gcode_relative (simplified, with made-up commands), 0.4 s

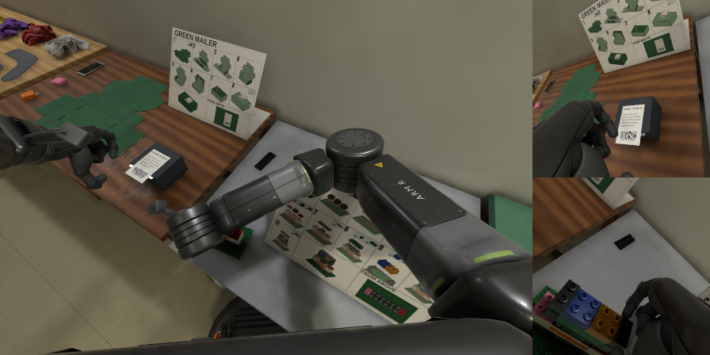R 317 73 111, -3 3 -100, 89 -45 -4, 22, tips 16 21 107, 18 70 109, 6 45 63, -10 43 56, -22 42 51. L 382 302 281, 0 -1 -100, -100 0 0, 28, tips 16 -17 107, 17 -76 108, 6 -44 74, -10 -40 66, -21 -39 59. Base. Camera 85 -2 635, 58 -4 -81, -7 -100 0

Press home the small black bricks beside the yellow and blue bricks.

T1 G91 G1 X-0.4 Y0.5 Z33.9 A0.0 B0.0 C0.0 S27.4
T1 M100 (thumb) -0.3 -0.6 -0.4
T1 M100 (index) -1.5 2.9 -0.5
T1 M100 (middle) 0.0 -0.7 8.2
T1 M100 (ring) 0.2 -1.5 5.7
T1 M100 (little) 0.1 -1.0 5.2
T2 G91 G1 X0.0 Y0.0 Z0.0 A0.0 B0.0 C0.0 S27.7
